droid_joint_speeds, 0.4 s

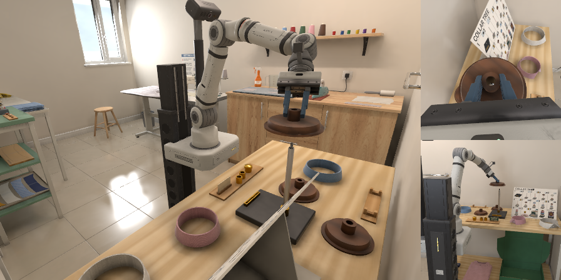R joints 14 16 90 -47 59 83, 595 -282 340, 16 -69 -71, -98 -22 -1, 33. Torso joints 404. Base. Camera 774 -897 500, -56 74 -36, 80 59 -3

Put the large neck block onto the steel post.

[0.06, 0.11, 0.00, -0.05, -0.10, 0.04, 1.00, 0.000, 0.000, 0.000, 0.000]
